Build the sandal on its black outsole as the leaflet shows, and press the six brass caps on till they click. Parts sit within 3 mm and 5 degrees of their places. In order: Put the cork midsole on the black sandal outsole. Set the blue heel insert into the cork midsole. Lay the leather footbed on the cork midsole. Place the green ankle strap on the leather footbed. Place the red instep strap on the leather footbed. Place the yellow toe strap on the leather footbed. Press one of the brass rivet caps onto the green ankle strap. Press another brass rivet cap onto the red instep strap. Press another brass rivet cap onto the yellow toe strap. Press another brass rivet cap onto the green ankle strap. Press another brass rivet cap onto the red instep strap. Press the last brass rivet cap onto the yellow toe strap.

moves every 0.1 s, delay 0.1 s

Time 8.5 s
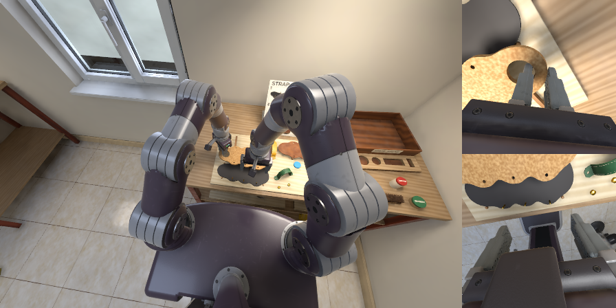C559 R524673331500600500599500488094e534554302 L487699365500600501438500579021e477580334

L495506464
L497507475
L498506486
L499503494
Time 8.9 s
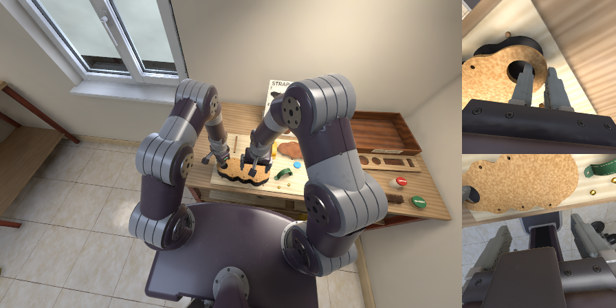C559 R524673331500600500599500488094e534554302 L485702351500600500439500579021e478577331

L500501497
hold
hold
L501500499
L502501499
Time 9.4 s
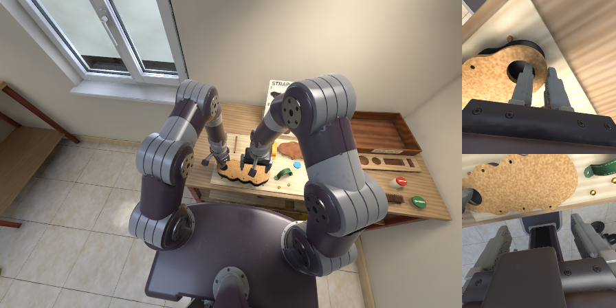C559 R524673331500600500599500488094e534554302 L485703350500600500439500579021e479578331

L501502499
L501503499
L500503500
L500503500
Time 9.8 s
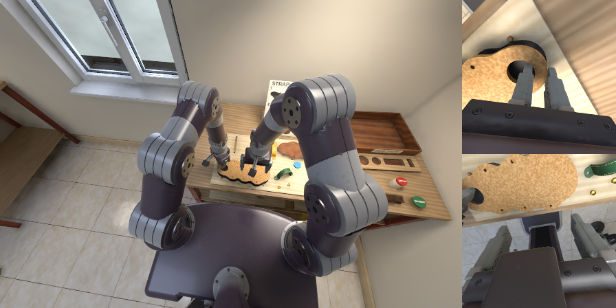C559 R524673331500600500599500488094e534554302 L486704350500600500439500579021e479579331

L500505499
L500507499
L500508499
L501507499
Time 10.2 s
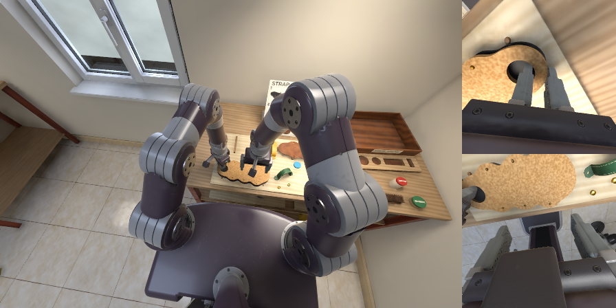C559 R524673331500600500599500488094e534554302 L486707351500600500439500579021e479582332

L501505499
L500503499
hold
hold
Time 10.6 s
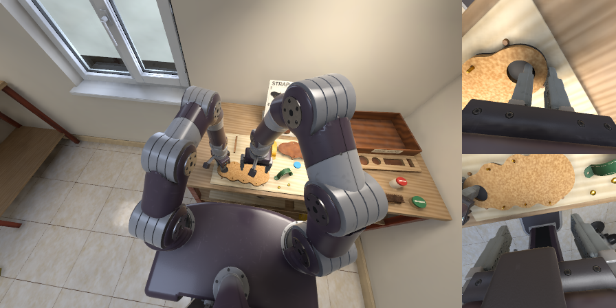C559 R524673331500600500599500488094e534554302 L486710350501600500439501579021e480584333

L500499499500500500517
hold
hold
hold
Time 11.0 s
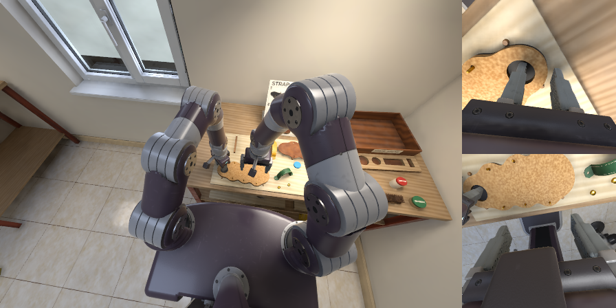C559 R524673331500600500599500488094e534554302 L486710350500600499438501579038e480584333

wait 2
R510495503 L499491499
R522492507500501500500 L496481498
R536501511500502500500 L486471494
R547514515500503500485 L473465488500501501500
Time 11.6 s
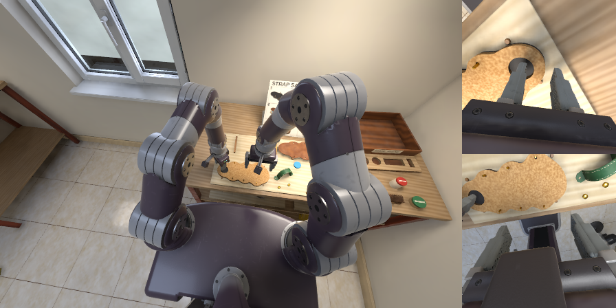C559 R530672334500600500599500487094e538553302 L484704350501600500439501579038e479581332

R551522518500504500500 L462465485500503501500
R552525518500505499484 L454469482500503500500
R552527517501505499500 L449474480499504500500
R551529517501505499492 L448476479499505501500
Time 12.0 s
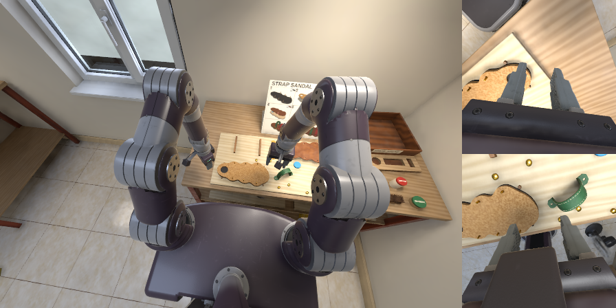C559 R552682342499600499598501481064e551561311 L467690343501600501442500581038e466566325

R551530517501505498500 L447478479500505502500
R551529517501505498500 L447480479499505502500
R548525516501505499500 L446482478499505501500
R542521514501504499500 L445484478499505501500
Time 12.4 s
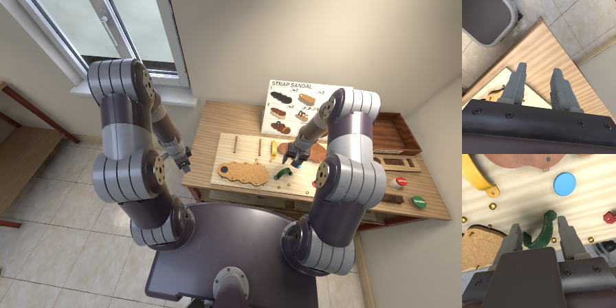C559 R575695351499600499596501474056e566574320 L444680334501600500449500586038e449556316

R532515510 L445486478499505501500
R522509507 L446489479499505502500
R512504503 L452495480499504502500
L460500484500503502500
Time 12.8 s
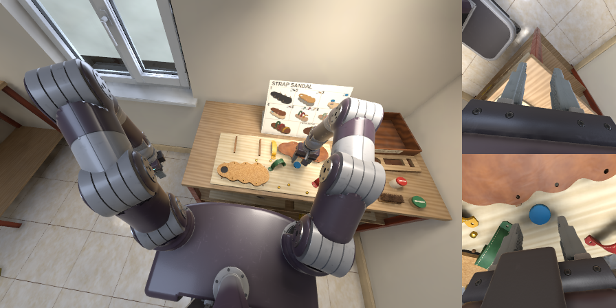C559 R587701355499600500596501471056e575583322 L421675325501600500455500589038e435551305

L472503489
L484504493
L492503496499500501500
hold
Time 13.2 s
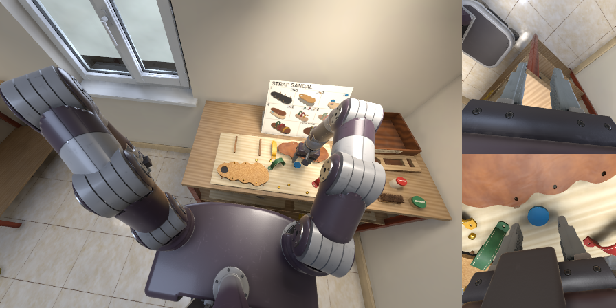C559 R588701355500600500596500471056e576584322 L411676321500600500457500590038e427553302

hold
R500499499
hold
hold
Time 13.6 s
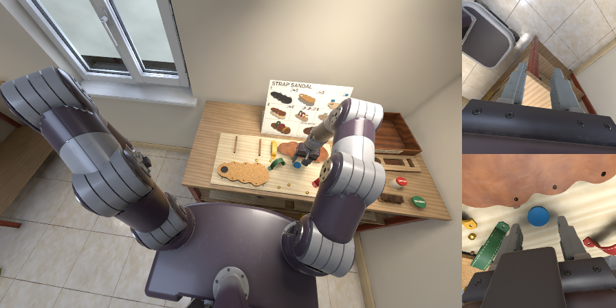C559 R587701355500600500596500471056e576584322 L410676321500600500457500590038e426553302

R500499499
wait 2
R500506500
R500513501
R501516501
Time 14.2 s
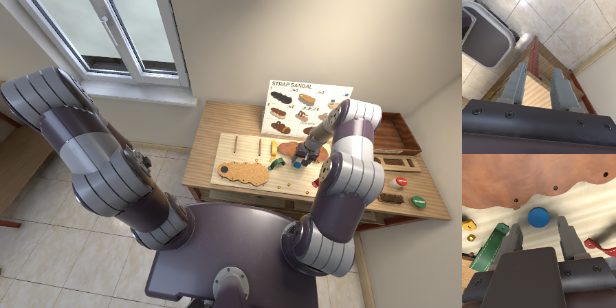C559 R587703356500600500596500471056e576585323 L410676321500600500457500590038e427553303

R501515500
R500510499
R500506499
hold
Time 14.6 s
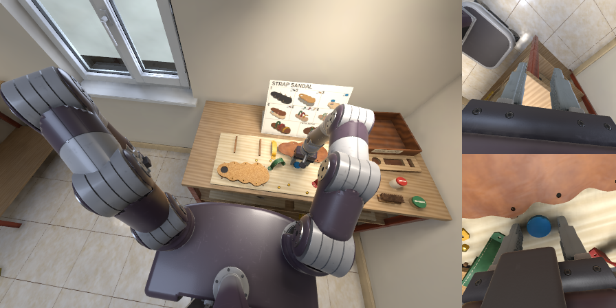C559 R588709356500600500596500471056e576590324 L410676321500600500457500590038e426553302

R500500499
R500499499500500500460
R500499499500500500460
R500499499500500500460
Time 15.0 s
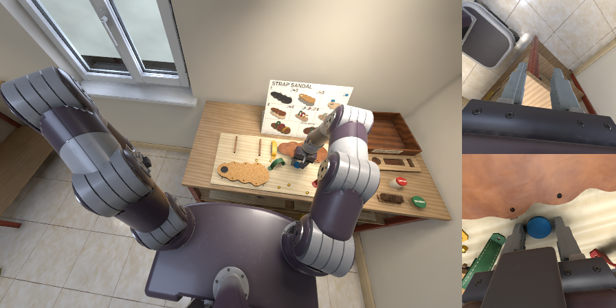C559 R588709356500600500596500471037e577591324 L410676321500600500457500590038e427553302

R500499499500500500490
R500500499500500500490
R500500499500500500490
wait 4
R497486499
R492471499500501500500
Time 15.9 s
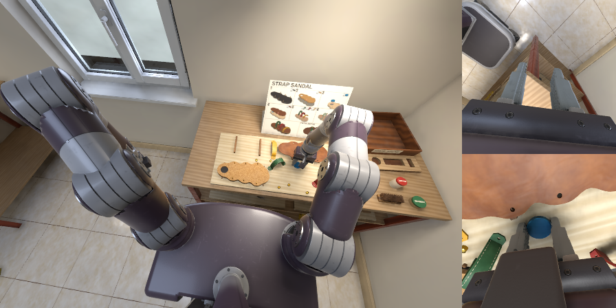C559 R587709356500600500596500471037e577591325 L410676321500600500457500590038e426553302

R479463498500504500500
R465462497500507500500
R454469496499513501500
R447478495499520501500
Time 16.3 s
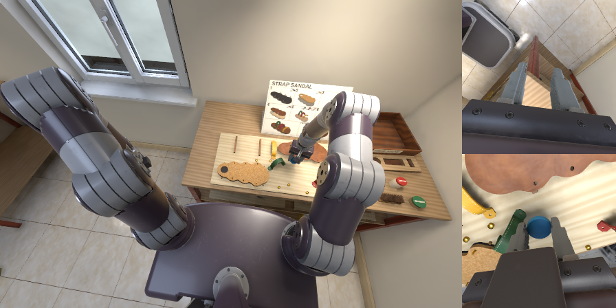C559 R576693355501600501593499463037e569578321 L410676321500600500457500590038e426553303

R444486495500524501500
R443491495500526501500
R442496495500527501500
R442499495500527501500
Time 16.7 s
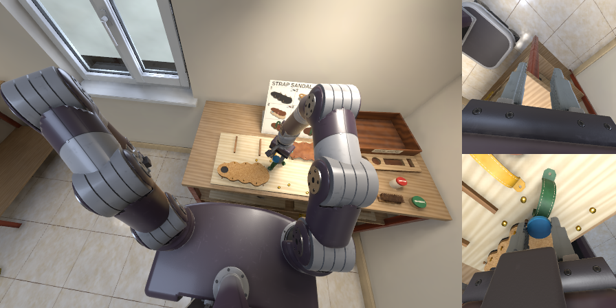C559 R551688353501600500573499432037e553570319 L411676321500600500457500590038e427553303

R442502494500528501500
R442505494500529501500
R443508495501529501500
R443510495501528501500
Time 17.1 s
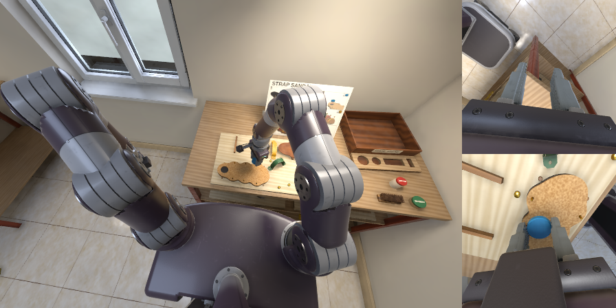C559 R526690350501600500537499407037e536571318 L411676321500600500457500590038e427553303

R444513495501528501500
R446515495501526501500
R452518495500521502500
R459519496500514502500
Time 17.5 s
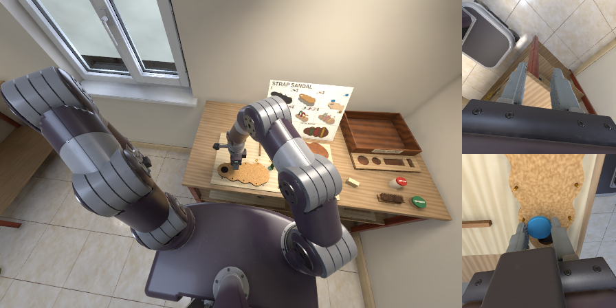C559 R502696348501600500498500400037e520578317 L411676321500600500457500590038e427553303

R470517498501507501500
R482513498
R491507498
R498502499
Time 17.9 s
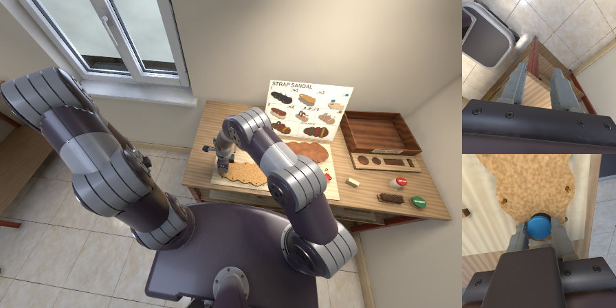C559 R490703347501600500489500401037e512587316 L411677321500600500457500590038e427553302

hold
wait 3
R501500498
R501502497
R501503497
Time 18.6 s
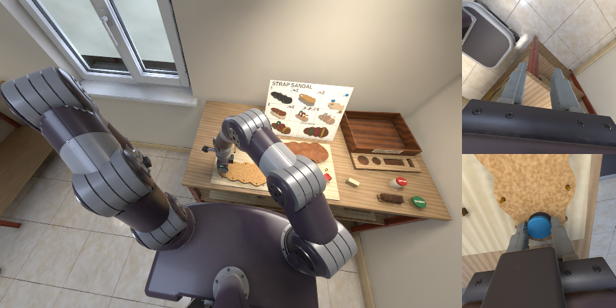C559 R490704347500600500489500401037e511588316 L411677321500600500457500590038e427553303

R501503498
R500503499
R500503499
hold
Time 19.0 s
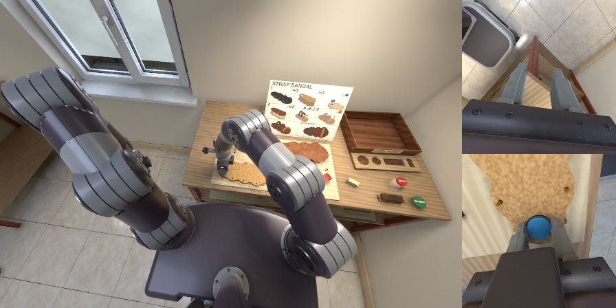C559 R490706346500600500489500401037e511589316 L411676321500600500457500590038e427553303

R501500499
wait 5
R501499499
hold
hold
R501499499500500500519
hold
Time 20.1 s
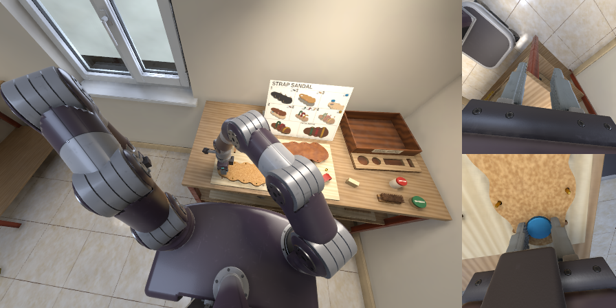C559 R490706346500600500489500401037e511589316 L411676321500600500457500590038e427553303

hold
hold
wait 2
R505488501
R512478504
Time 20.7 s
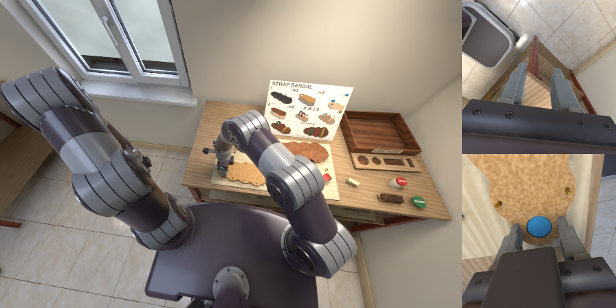C559 R490706346500600500489500401056e511589316 L411676321500600500457500590038e427553303

R527478509
R541482515500500500505
R549488518
R553492519500500500509
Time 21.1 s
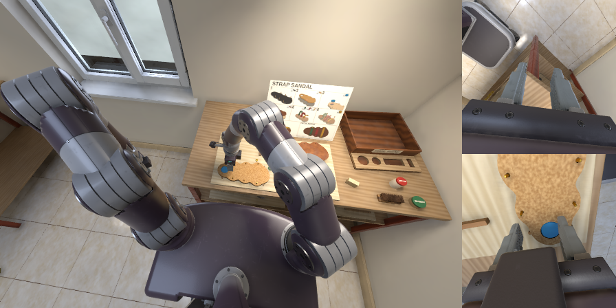C559 R501698351500600501489501401061e519581318 L411677321500600500457500590038e427553303

R554495520
R554497520500500499511
R554497520
R554498520500500499509
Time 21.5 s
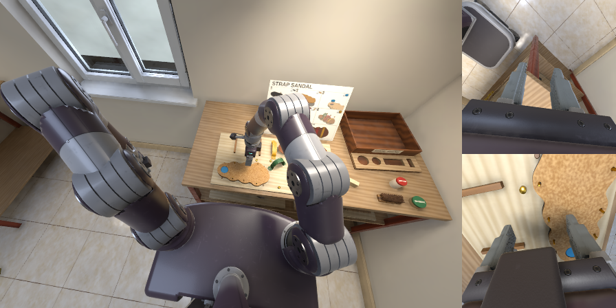C559 R524695360499600500489500401081e534580323 L411676321500600500457500590038e427553302

R554499520
R555500520500501499504
R554500520
R553501520
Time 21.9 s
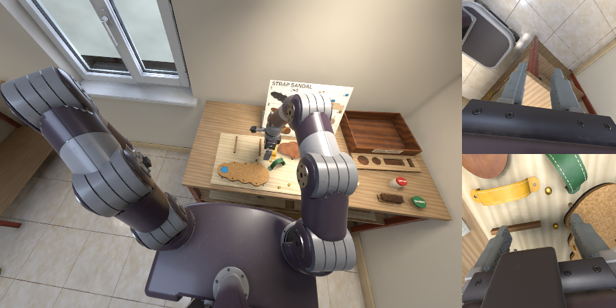C559 R547695370499600500488500401094e549583327 L411676321500600500457500590038e427553302

R547502518
R540503514
R529504510
R519504507
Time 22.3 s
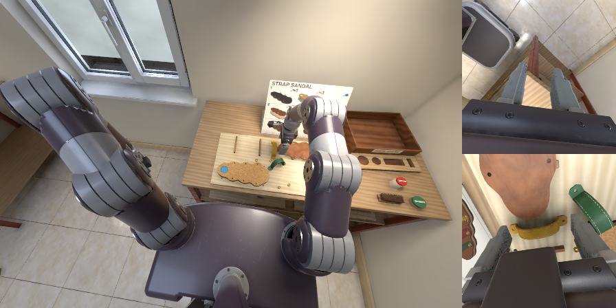C559 R567696378500600499488499401094e561590329 L410676321500600500457500590038e427553302

R509502503
R503500500
hold
hold
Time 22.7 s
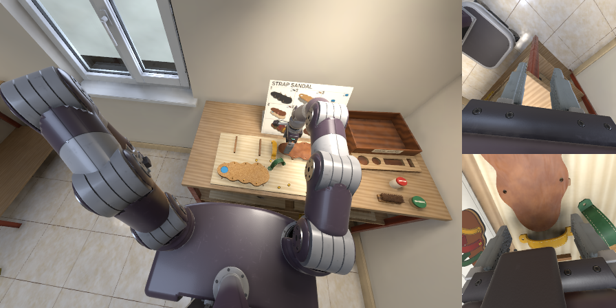C559 R572697380500600500488500401094e564593330 L410676321500600500457500590038e427553302

R500508499
R501517499500499500500
R501520499
R501518499
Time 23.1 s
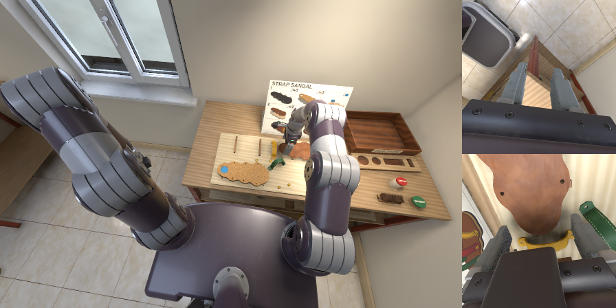C559 R572701380500600500488500401094e564596331 L410676321500600500457500590038e427553302

R500513498
R500508498
R500503499
hold
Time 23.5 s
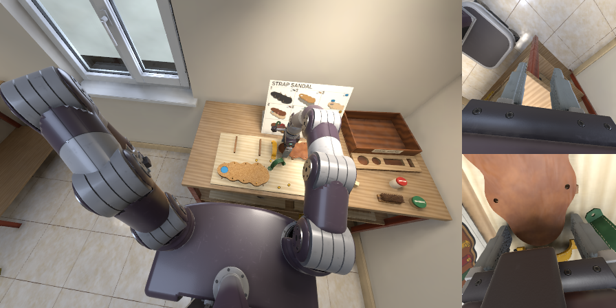C559 R572707380500600499489500401094e564601331 L410676321500600500457500590038e427553302

hold
R501499499500500500460
R501499499500500501460
R500499499500500501460
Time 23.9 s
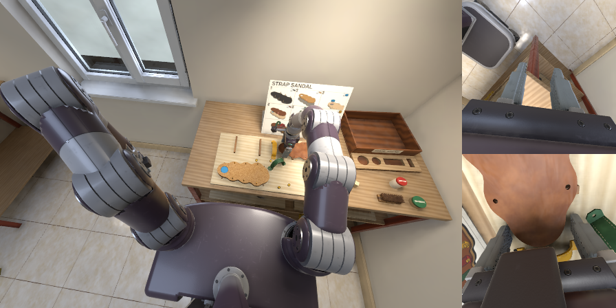C559 R573708380500600500489500401081e565601331 L410676321500600500457500590038e427553302

R500499499501500500490
R500499499501500500490
R500498499500500500490
R500496499500500500490
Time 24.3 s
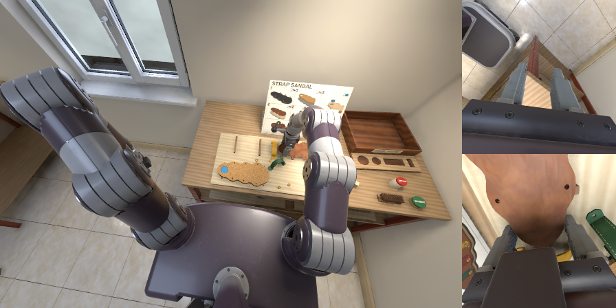C559 R572708380500600500489500401077e565601331 L410676321500600500457500590038e427553302

R500494499
R501493499
R501493499
R501495499
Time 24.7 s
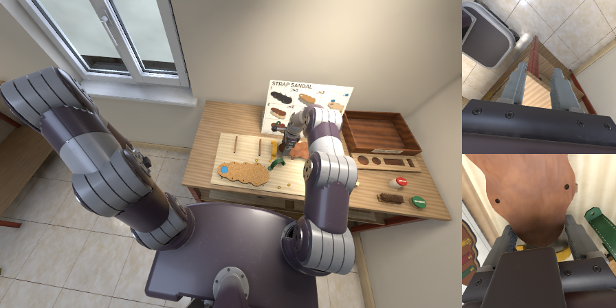C559 R572706380500600500489500401076e565599331 L410676321500600500457500590038e427553302

R500497499
hold
hold
hold
R500494499
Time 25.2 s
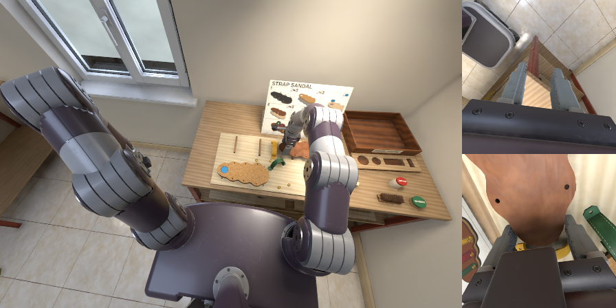C559 R572705380500600500489500401076e565598331 L410676321500600500457500590038e427553302

R498489498
R491486495
R482485492
R473485488499500500500
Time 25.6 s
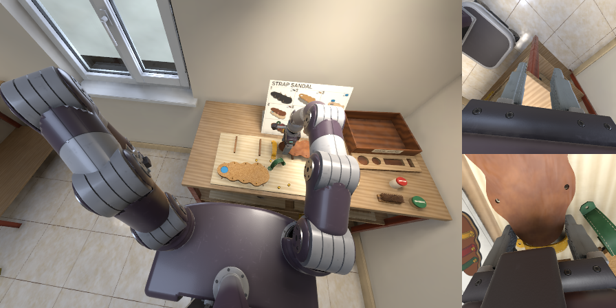C559 R570701379500600501489501401076e563594330 L410676321500600500457500590038e426553302

R466485486
R459485483
R453484481
R448486479499500500500
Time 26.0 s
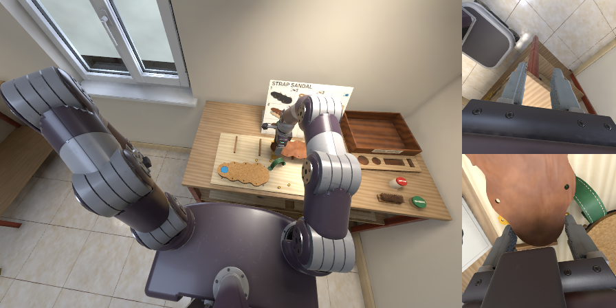C559 R556695373500600500488500401076e554585328 L410676321500600500457500590038e427553302

R446487478
R445490477
R445492477
R445495478
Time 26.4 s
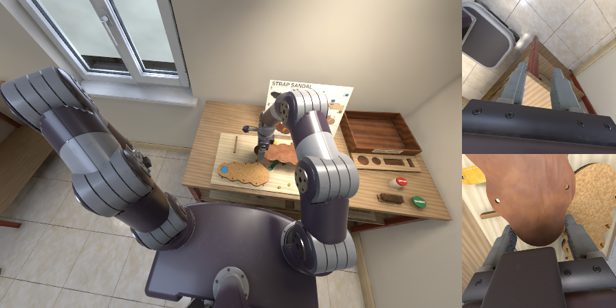C559 R532689364501600500488500401076e540577323 L411676321500600500457500590038e427553302

R445498478
R446503478
R448509479
R456515482
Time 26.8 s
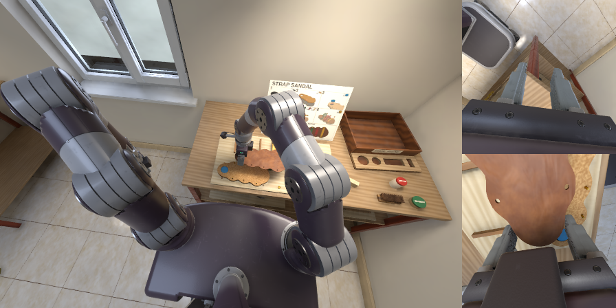C559 R508689354501600500488500401076e525575317 L411676321500600500457500590038e427553303

R465520485
R475521488
R483520492
R490516495500501501500
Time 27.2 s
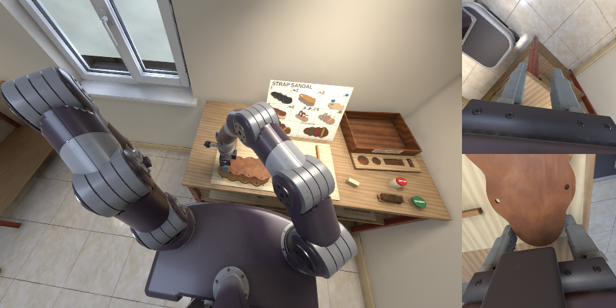C559 R492697347500600499488499401076e514582315 L411677321500600500457500590038e427553303

R495510497
R498505498500500500500
hold
hold
